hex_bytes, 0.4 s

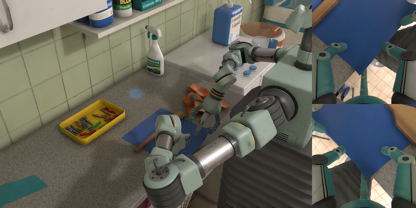R 171 882 1040, -39 89 -23, 34 37 87, 92, tips 0 -57 147, 47 27 147, -45 26 146. L 61 882 899, 15 89 43, 79 -37 50, 91, tips 0 57 147, 46 -26 146, -44 -26 146. Camera 920, -1 59 81, 100 2 0

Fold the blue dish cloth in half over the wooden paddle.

7C981F80980080080071A8008408007B87D68008397E68007C67DB8078008008007488007C28007BD81A800839828800
